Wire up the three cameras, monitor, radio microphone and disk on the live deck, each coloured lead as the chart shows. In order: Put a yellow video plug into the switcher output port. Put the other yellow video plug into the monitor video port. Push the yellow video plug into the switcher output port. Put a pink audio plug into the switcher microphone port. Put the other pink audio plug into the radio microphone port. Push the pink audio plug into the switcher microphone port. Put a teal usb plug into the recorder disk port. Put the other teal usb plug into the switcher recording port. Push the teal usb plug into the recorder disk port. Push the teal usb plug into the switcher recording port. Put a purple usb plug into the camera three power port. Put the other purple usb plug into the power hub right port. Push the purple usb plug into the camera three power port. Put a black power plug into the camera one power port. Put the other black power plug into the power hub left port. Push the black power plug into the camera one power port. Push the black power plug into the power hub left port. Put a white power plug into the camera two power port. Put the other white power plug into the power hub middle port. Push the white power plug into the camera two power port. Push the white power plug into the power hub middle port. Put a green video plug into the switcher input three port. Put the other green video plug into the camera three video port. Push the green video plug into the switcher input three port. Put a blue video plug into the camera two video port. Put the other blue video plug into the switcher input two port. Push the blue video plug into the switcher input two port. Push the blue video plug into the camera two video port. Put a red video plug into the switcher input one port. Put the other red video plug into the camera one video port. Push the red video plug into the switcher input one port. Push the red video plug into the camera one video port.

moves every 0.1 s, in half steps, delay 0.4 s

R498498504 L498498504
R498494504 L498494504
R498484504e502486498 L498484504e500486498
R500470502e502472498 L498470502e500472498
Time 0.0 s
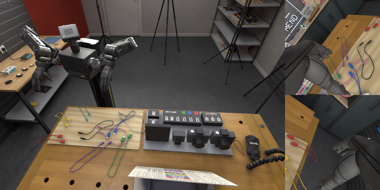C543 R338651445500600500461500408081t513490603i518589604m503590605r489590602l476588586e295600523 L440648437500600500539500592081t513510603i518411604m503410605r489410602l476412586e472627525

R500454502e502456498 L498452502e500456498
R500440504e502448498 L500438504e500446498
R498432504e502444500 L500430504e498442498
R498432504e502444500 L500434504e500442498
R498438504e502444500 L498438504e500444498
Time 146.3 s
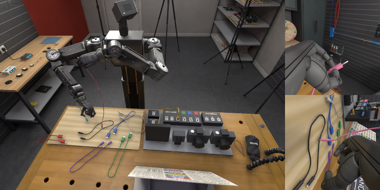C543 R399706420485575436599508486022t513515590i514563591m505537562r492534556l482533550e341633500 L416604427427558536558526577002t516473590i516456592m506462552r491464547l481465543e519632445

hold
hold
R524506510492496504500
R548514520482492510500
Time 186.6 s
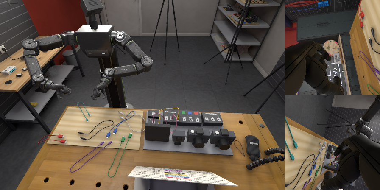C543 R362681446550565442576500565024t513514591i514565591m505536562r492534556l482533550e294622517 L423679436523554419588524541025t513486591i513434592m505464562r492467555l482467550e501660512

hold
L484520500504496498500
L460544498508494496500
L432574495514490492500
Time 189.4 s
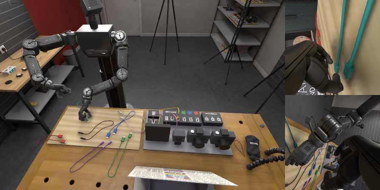C543 R362681447550564442576500565024t513514591i514565591m505536562r492534556l482533550e294622517 L388727433544567440581499559014t514481591i514444592m505464562r492467555l482467550e454679505

Lt500496500i501506500
Li501506499
Lt500497500i501507499
L506506502t500497500
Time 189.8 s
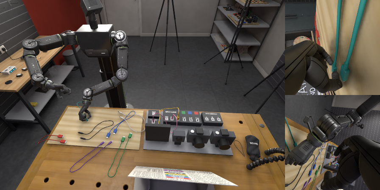C543 R362681447550564442576500565024t513514591i514565591m505536562r492534556l482533550e294622517 L388728433544567440581500559008t514476591i515448592m505464562r492467555l482467550e453680505

Lt501500499i501503498
Lt501497497i501505496m500500498r500499498l500500499
Lt501495496i502508495m500500497r500500497l501500498
Li501507497
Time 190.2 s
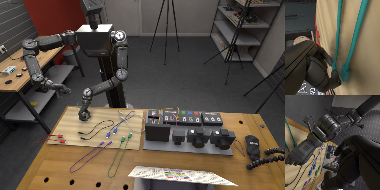C543 R361681447550564442576500565024t513514591i514565591m505536562r492534556l482533550e294622517 L388728433544567440581500559004t514473591i515451593m505464562r492467555l482467550e453680505

Lm500500497r500500498l501500498
R502494502 Lr500500498l500500498
R502478502 Lm500500497r500500498
R502460502 Li501507497r500500498l500500498
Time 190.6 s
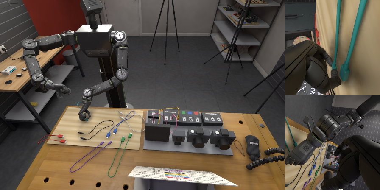C543 R362681447550564442576500565024t513514591i514565591m505536562r492534556l482533550e294622517 L388728432544567440581500559003t515473589i515451591m505464559r492466553l482467548e453680505

R502444502
R502440502 Lt500495498m500500498r500500498l500499498
R504454502
R504472502
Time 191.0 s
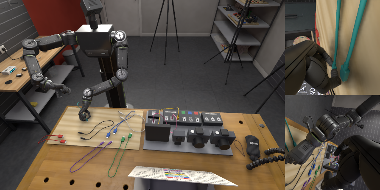C543 R362678447550564442576500565024t513514591i514565591m505536562r492534556l482533550e294620517 L388728432544567440581500559003t515473589i515451591m505464556r492467551l482467546e453680505

Lm500499498r500499499l500499499
hold
hold
hold
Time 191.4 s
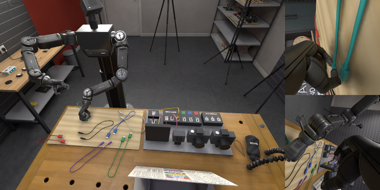C543 R361671447550564442576500565024t513514591i514565591m505536562r492534556l482533550e293617519 L388728433544567440581500559003t514473589i515451591m505464555r492467549l482466544e453680505

Lt501495498r500499499l500499499
hold
R506500500
hold
hold
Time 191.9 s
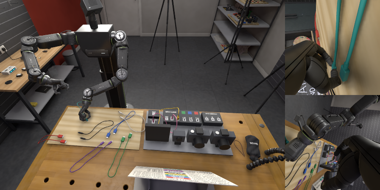C543 R362670447550564442576500565024t513514591i514565591m505536562r492534556l482533550e293616519 L388728433544567440581500559003t514473589i515451591m505463553r492466548l482465543e453680505

hold
hold
R504498502
R508494500498502498500
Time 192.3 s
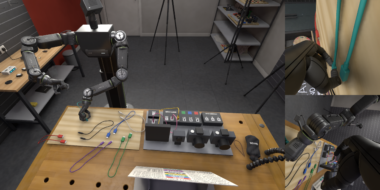C543 R362670447550564442576500565024t513514591i514565591m505536562r492534556l482533550e293616519 L388728433544567440581500559003t515473589i515451591m505463553r492465547l481464543e453680505

R516482492494504490500
R530466482488508480500e504506494
R542446468482514470500e504508494
R552426454476522460500e504512494
R552408442474532452500e502514496
R545396432472544448500e500522496
R531392424476554448500e500524496
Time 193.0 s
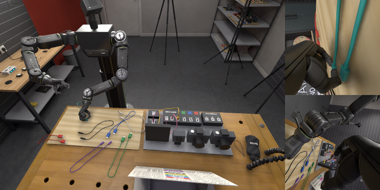C543 R364668445551561439577498564024t513514591i514565591m505536562r492534556l482533550e293617518 L388728433544567440581500559003t515473589i515451591m505463553r492465547l481464543e453680505

R513400422484562452500e498530498
R497418428498566458500e498532498
R484446438512566468500e498536498
R482476458528560480500e498534500
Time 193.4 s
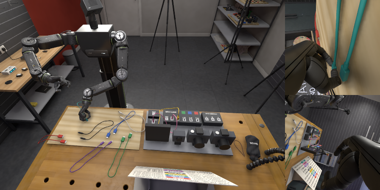C543 R372652435552537423585484550024t513514591i514565591m505536562r492534556l482533550e294619517 L388728433544567440581500559003t515473589i515451591m505463553r492465547l481464543e453680505

R482510480540548496500e498538498 Le500496498
R480548498544532520500e498536500
R478576514542510544500e500532496
R482592532538488556500e504528494
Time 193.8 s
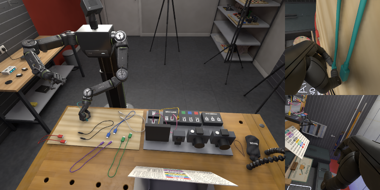C543 R372640424533526409591467523024t513514591i514565591m505536562r492534556l482533550e294622517 L388728433544567440581500559003t515473589i515451591m505463553r492465547l481464543e453680505

R498588554534464558500e504526496
R513572572530446550500e504520496
R525552584524434538500e506520494
R531534588518428524500e506518494
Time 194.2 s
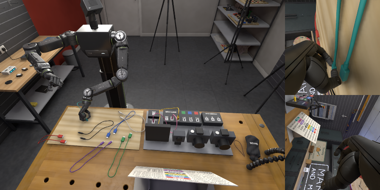C543 R367647421508549413597474495024t513514591i514565591m505536562r492534556l482533550e293628517 L388728433544567440581500559003t515473589i515451591m505463553r492465547l481464543e453679505

R533518584512428512500e506516494
R531504576508434504500e504514498
R528496562504444498500e508512492
R522492546502458496500e504510498
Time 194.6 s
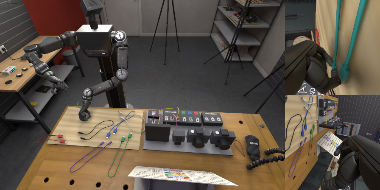C543 R368660432515564425598500520024t513514591i514565591m505536562r492534556l482533550e293632517 L388728433544567440581500559003t515473589i515451591m505463553r492465547l481464543e453679505

R516494530500472496500e504510498
R510496516e506504494
hold
hold
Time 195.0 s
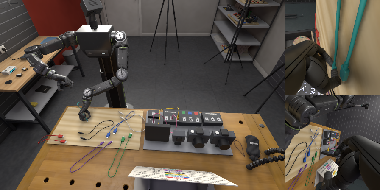C543 R373661443535568435587502549024t513514591i514565591m505536562r492534556l482533550e294633517 L388728433544567440581500559003t515473589i515451591m505463553r492465547l481464543e453679505

hold
R502502500 L504500502
R506524498498500502500 L504478502t501491496i502510495r499499500
R512552494496498502500 L508450502t501490496i502512494
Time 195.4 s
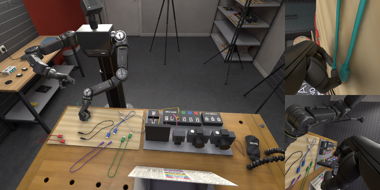C543 R375660447544567440580500560024t513514591i514565591m505536562r492534556l482533550e294634517 L388728433544567440581500559003t515473589i515451591m505463553r492465547l481464543e453679505

R522586494496498504500 L528416504500502502500t501491496i502510495
R530614494e526552484 L552398510500504502500t500494498i500507497
R536632494500498502500e534556480 L588404521500510502500t501493497i499507496
R540642496502498500500 L616420529500516500500t502492496i501509495
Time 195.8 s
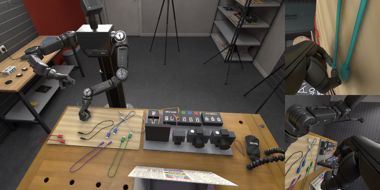C543 R375663447544567440580501560024t513514591i514565591m505536562r492534556l482533550e294635516 L388726433544567440581500559003t515473590i516452592m505463553r491464547l481464543e454679504

R542644498504498500500 L636434531500518502500t502490495i502510494e658454521
R542646502504500498500 L644442527502516506500t501489495i502511494
R540644504 L644444517502512510500t501488495i502511493
R538640506500504498500e554580496 L636444507504506512500
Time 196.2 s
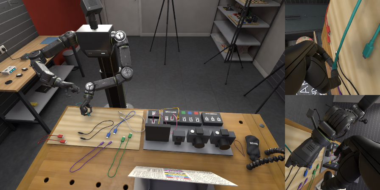C543 R379680445544567440579502561024t513514591i514565591m505536562r492534556l482533550e297641515 L396713434541568439583501556003t514473590i515452592m505463553r491464547l481464543e464676503

R532624506498504498500e550570500 L614446505502500504500
R528602508e542556502 L586450507502494496500
R516566506 L552466508502492492500
R508534506498502500500 L524480506
